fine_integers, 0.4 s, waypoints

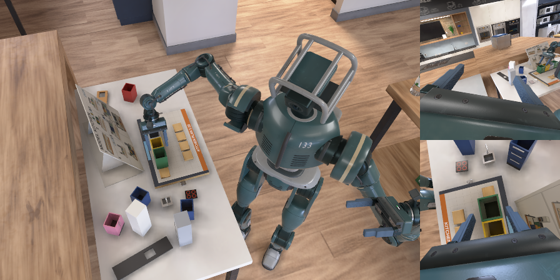R 203 -532 131, 32 38 -86, 76 -65 0, 68. L 305 288 507, 58 -82 -7, -76 -50 -43, 110. Base. Camera 884 131 1411, -52 -30 -80, -52 85 2
20255,-53208,13079,-25755,-11894,-6906,6816,30526,28813,50711,15880,-13332,18694,11000,0,0,0

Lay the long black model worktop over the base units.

32939,-46513,17234,-28783,-6963,-6526,7916,30523,28816,50719,15883,-13334,18692,11000,-3,-20,-1
